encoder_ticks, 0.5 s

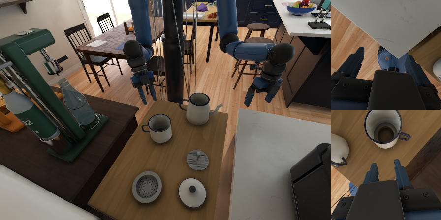R joints 11 -2 124 13 -96 -24, 488 -242 141, 44 14 -89, 30 -95 0, 38. L joints 4 24 85 0 -110 -4, 574 249 101, 0 0 -100, 0 -100 0, 94. Torso joints 785. Base. Camera 1016 -227 582, -71 7 -70, 17 98 -7
2169,2023,3456,2194,951,1777,38,2092,2323,3020,2048,800,2004,94,785,0,0,2048

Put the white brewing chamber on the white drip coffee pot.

2171,2020,3459,2196,951,1776,38,2091,2320,3027,2048,798,2004,94,785,50,26,2080
